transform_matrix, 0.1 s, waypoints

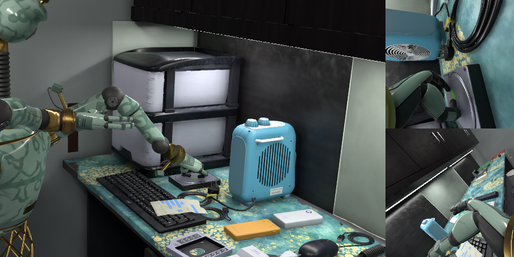R 352 56 302, 41 91 -4, 91 -41 -8, 81, tips 13 -10 103, 18 89 104, 3 90 105. L 486 443 22, -5 68 -73, -100 -9 -3, 12, tips 14 -22 90, 15 -56 91, 5 -37 57. Camera 828 -1213 630, -20 95 -25, 97 22 5
right matrix: 0.083 0.908 0.410 0.352 0.001 -0.412 0.911 0.056 0.997 -0.076 -0.035 0.302; gripper: 0.081; thumb: 0.013 -0.010 0.103; index: 0.018 0.089 0.104; middle: 0.003 0.090 0.105
left matrix: 0.087 -0.995 -0.045 0.486 -0.727 -0.095 0.680 0.443 -0.681 -0.027 -0.732 0.022; gripper: 0.012; thumb: 0.014 -0.022 0.090; index: 0.015 -0.056 0.091; middle: 0.005 -0.037 0.057

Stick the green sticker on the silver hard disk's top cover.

right matrix: 0.082 0.908 0.410 0.352 0.000 -0.412 0.911 0.057 0.997 -0.075 -0.034 0.302
left matrix: 0.087 -0.995 -0.046 0.486 -0.727 -0.095 0.680 0.444 -0.681 -0.026 -0.732 0.024; thumb: 0.014 -0.024 0.090; index: 0.014 -0.055 0.092; middle: 0.005 -0.037 0.060
